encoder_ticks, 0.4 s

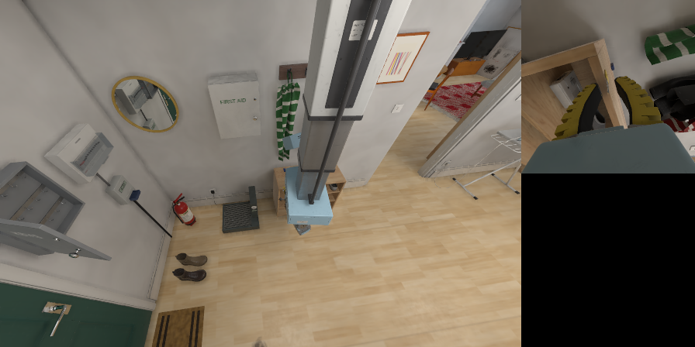R joints -21 -5 8 18 -149 -10 -100, 604 30 621, 99 17 0, 1 0 100, 27. Torso joints 153. Base. Camera -543 182 2142, 67 6 -74, 5 -100 -4
1804,1997,2143,2253,349,1931,911,27,153,0,0,2048

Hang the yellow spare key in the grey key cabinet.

1782,1998,2149,2252,395,1930,884,26,153,0,0,2048
